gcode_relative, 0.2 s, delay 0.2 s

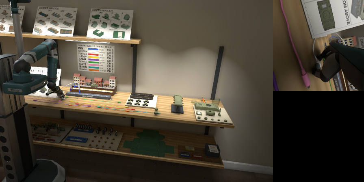R 146 413 -1, 40 15 -91, -31 95 2, 4, tips 18 34 106, 18 60 108, 6 45 63. Base. Camera 1107 -1372 822, -12 93 -35, 99 15 4

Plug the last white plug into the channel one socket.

G91 G1 X0.3 Y0.7 Z0.0 A1.4 B-5.6 C4.9 S5.3
M100 (thumb) 0.0 1.7 0.0
M100 (index) 0.0 -1.3 -0.1
M100 (middle) 0.0 -0.7 3.3
